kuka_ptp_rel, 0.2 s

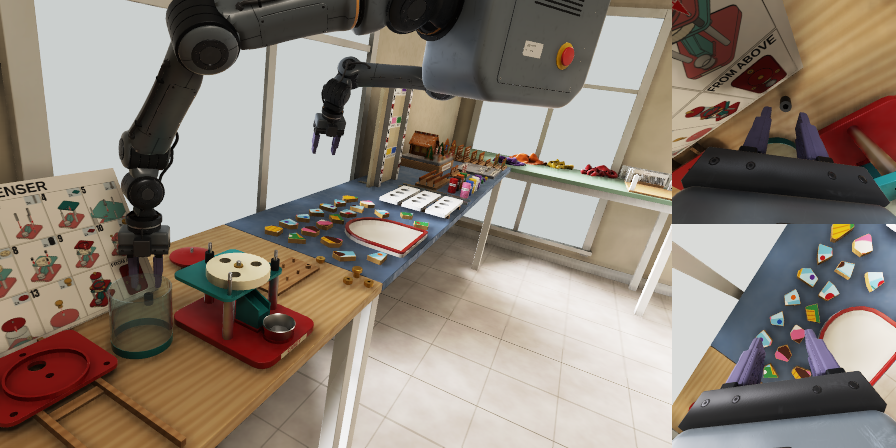R joints 65 -5 -65 46 -72 -54 -43, 626 27 280, 36 -10 -93, -25 -97 0, 57. L joints 31 73 -83 65 -38 5 -111, 274 634 62, -1 0 -100, -26 -97 1, 36. Torso joints 768. Base. Camera -614 739 550, 79 -51 -35, -50 -86 12

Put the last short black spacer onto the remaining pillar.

L: PTP_REL {A1 -0.18, A2 -0.61, A3 -0.11, A4 -0.80, A5 0.29, A6 0.17, A7 -0.12}
